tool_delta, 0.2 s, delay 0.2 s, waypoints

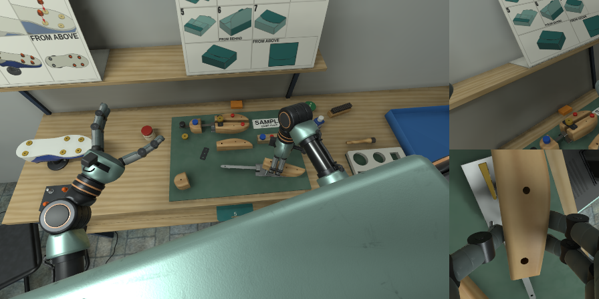R 185 713 315, -5 98 -19, -26 -20 -95, 30, tips 0 -24 145, 12 25 146, -12 22 146. L -229 435 296, 43 -10 90, 87 31 -38, 126, tips 0 75 145, 12 -74 147, -12 -74 147. Base. Camera 822, 0 88 47, 100 0 0

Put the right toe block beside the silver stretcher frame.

R500503506499500496485t500522492i500481494m500484495 L500500500
